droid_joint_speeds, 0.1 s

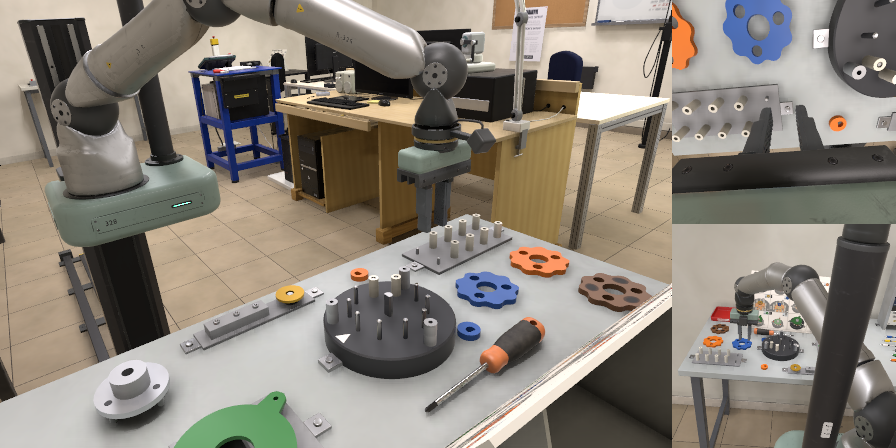R joints -31 57 4 60 -3 64 35, 604 372 99, -1 0 -100, 0 -100 0, 26. Torso joints 571. Base. Camera 1055 -118 389, -76 51 -40, 58 81 -6

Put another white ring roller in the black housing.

[-0.27, 0.43, 0.00, -0.62, 0.00, 0.18, 0.23, 0.77, 0.000, 0.000, 0.000, 0.00]
